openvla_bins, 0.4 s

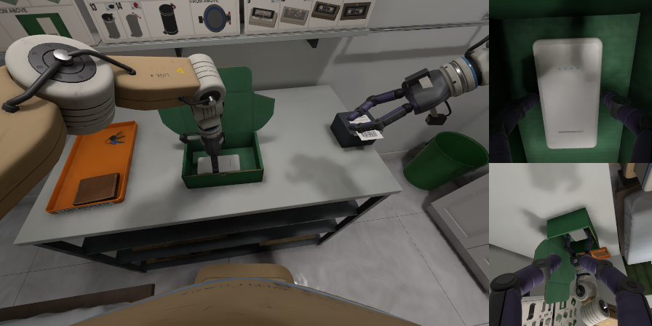R 249 -95 431, -70 31 64, -29 70 -66, 20, tips 0 -18 146, 0 18 147. L -91 0 629, 0 58 81, -11 -81 58, 72, tips 0 45 146, 0 -44 147. Base. Head 0 54. Camera 1312, 0 -58 -81

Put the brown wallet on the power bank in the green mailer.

128 128 128 128 128 128 40 128 128 128 128 128 128 127 108 98 128 127 127 146 128 128 128 128 128 128 128 128 128 128 128
